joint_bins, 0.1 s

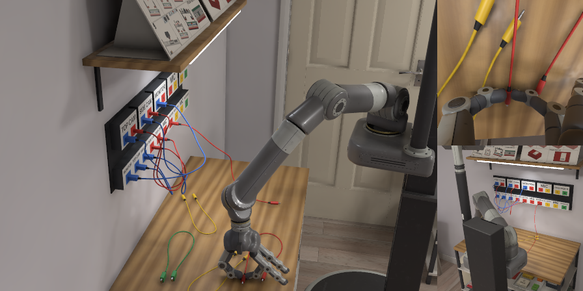R joints -66 70 -13 67 -137 -55 44, 380 597 784, -13 7 -99, -97 -21 11, 7, tips 0 -19 157, 30 124 157, 0 11 160, -30 123 159. Torso joints 825. Base. Camera -8 1846 1852, 32 -85 -42, -93 -36 1

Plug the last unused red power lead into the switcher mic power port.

128 128 128 128 128 128 128 0 128 130 126 128 128 128 128 124 125 128 127 128 128 128 128 128
